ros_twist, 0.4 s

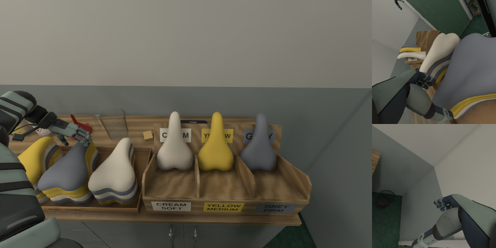R 446 -410 1341, 1 -1 -100, 91 -42 1, 81, tips 13 -10 103, 18 89 104, 3 90 105, -11 90 102. L 377 607 1052, 8 2 -100, -36 93 -1, 71, tips 12 2 104, 18 -81 106, 3 -81 105, -10 -82 102. Base. Head 23 41. Camera 131 35 1549, 69 29 -66, 39 -92 0

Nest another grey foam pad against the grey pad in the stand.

right_twist: {linear: {x: -0.001, y: 0.000, z: 0.000}, angular: {x: 0.00, y: 0.00, z: 0.00}}
right_gripper: {position: 0.081}
right_thumb: {thumb_x: 0.000, thumb_y: 0.000, thumb_z: 0.000}
right_index: {index_x: 0.000, index_y: 0.000, index_z: 0.000}
right_middle: {middle_x: 0.000, middle_y: 0.000, middle_z: 0.000}
right_ring: {ring_x: 0.000, ring_y: 0.000, ring_z: 0.000}
left_twist: {linear: {x: 0.000, y: -0.001, z: -0.051}, angular: {x: -0.03, y: -0.02, z: 0.01}}
left_gripper: {position: 0.065}
left_thumb: {thumb_x: 0.001, thumb_y: -0.007, thumb_z: 0.000}
left_index: {index_x: 0.000, index_y: 0.000, index_z: 0.000}
left_middle: {middle_x: 0.000, middle_y: 0.006, middle_z: 0.000}
left_ring: {ring_x: 0.000, ring_y: 0.007, ring_z: 0.000}
cmd_vel: {linear: {x: 0.000, y: 0.000}, angular: {z: 0.000}}
head: {pan: 0.00, tilt: 0.00}
